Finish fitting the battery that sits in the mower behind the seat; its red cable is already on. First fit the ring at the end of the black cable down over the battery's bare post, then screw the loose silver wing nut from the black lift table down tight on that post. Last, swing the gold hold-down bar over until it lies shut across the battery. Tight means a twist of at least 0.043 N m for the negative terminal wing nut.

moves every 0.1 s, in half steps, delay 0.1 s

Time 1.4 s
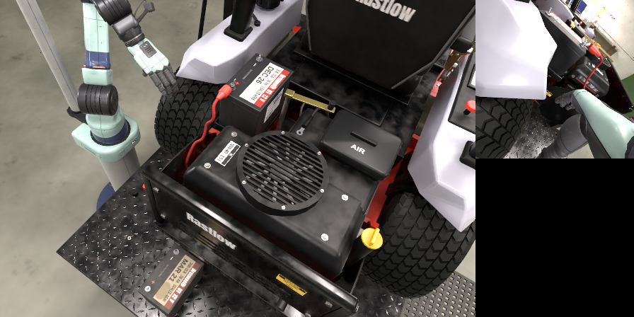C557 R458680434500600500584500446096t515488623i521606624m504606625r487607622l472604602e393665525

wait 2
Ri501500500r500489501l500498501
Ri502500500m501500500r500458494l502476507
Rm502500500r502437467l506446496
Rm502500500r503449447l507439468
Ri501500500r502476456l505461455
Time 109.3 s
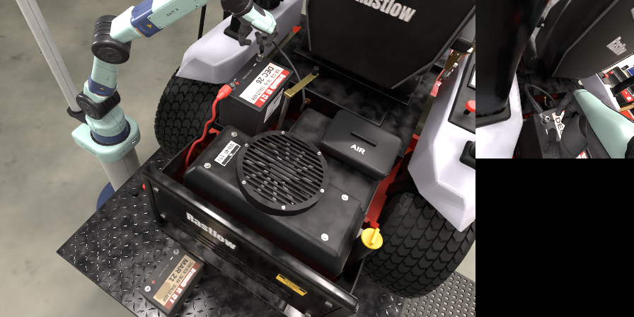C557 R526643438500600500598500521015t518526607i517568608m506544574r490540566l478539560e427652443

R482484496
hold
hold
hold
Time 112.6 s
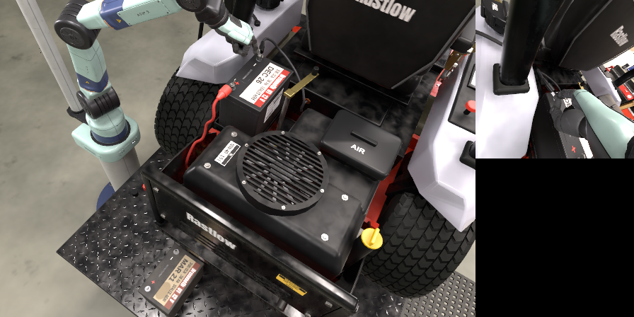C557 R514652435500600500598500521000t532578594i529610621m505540564r490538559l478537555e406645448

R505500509
R513500515
R519500516
R523500512
R526500502
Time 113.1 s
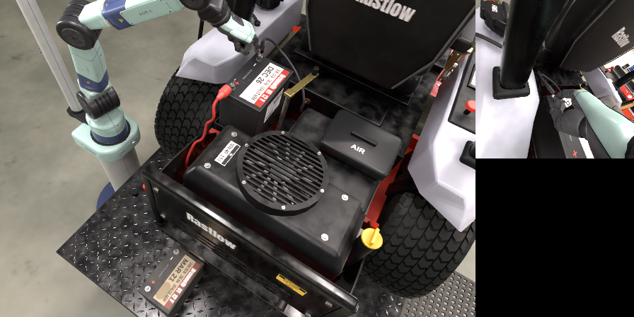C557 R516652437500600500598500521000t532578594i529609622m505540564r490538559l478537555e408646447

R526500496
R523502486i501502499
R518500482
R510500475
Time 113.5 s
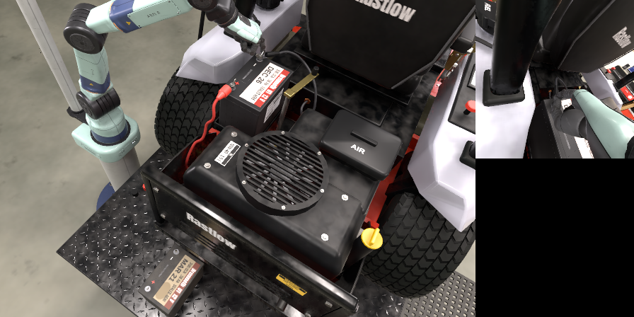C557 R520652436500600500598500521000t532578594i529608622m505540564r490538559l478537555e413647445

R502500474i499502499
R494500473
R488500475
R480500480i497500500
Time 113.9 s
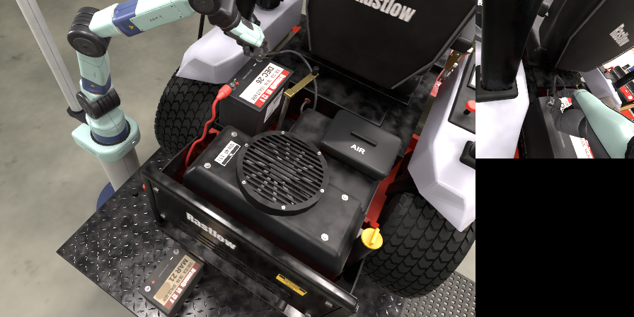C557 R520652432500600500598500521000t532578594i530612620m505540564r490538559l478537555e414648443

R475500490i497498501
R472500497i497498501
R473500506498500502500
R477502514i500496502
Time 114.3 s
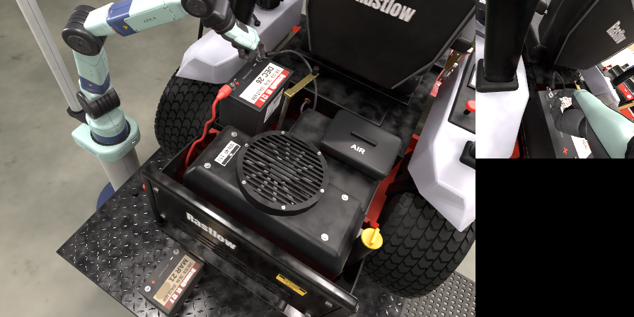C557 R516652430500600500598500521000t532578594i527614619m505540564r490538559l478537555e409646445

R482502520i501495502
R490500525i501494503
R499500528i502494502
R507500529
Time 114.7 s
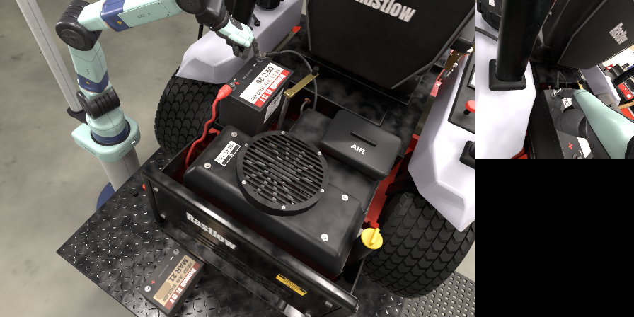C557 R514652433500600499598501520000t532578594i525610622m505540564r490538559l478537555e407645448

R514500525
R520500518i503501500
R525500508i503502499
R528500503i503503499
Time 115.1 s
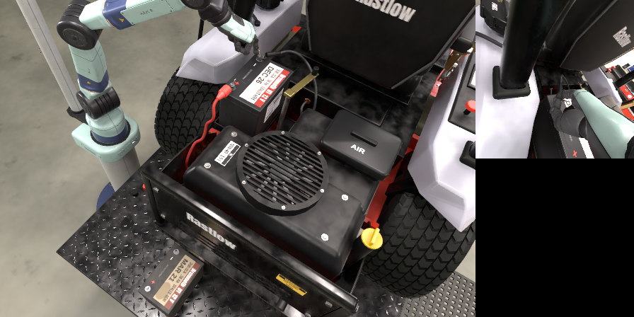C557 R516652437499600499598501521000t532578594i528604623m505540564r490538559l478537555e409646447

R527500492
R522500484i501505498
R516500477i500506498
R508500475
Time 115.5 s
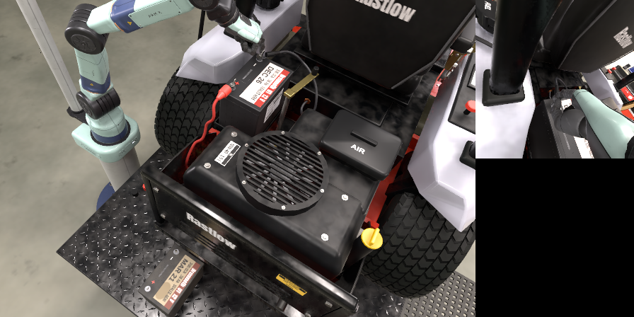C557 R520652436499600499598501521000t532578594i531607622m505540564r490538559l478537555e414648444

R500500474i499505498
R492500475i498503499
R484500476i497501500
R478500482
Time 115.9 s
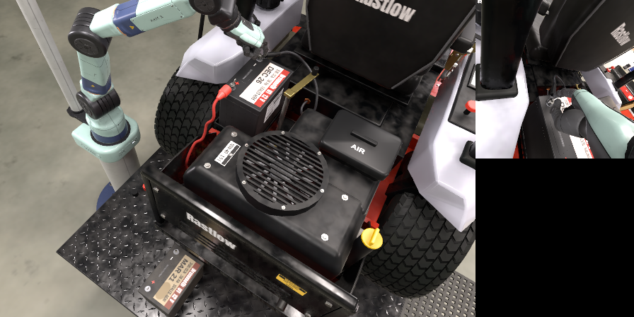C557 R520652431499600499598501522000t532578594i531614620m505540564r490538559l478537555e414648443

R475500492i497498501
R474502502i497497502
R475500508i498496502
R478500516i499495502
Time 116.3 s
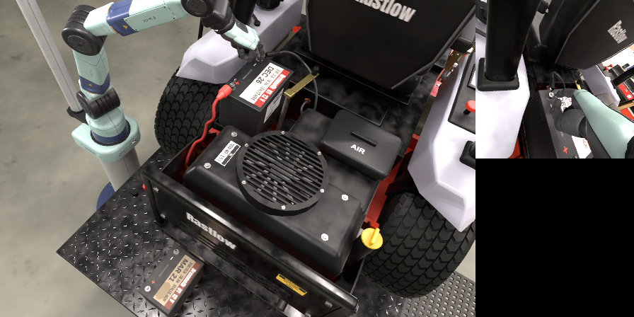C557 R516652430500600499598500521000t532578594i528616619m505540564r490538559l478537555e409646445

R484500523i500494502
R491500527i501494502
R501500528i501494502
R510500527i502493502
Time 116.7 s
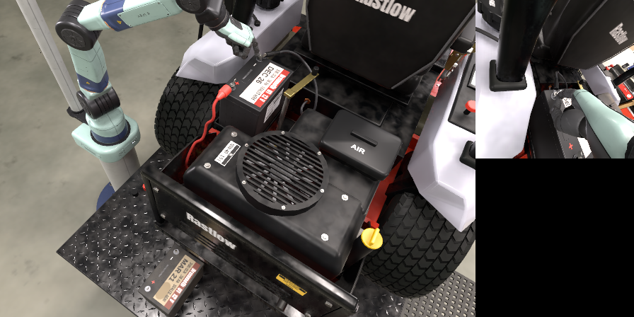C557 R514652433500600499598500520000t532578594i525613620m505540564r490538559l478537555e406645448

R516500526i505492502
R522502520i507493502
R525504514i509495502
R527506509i510499501
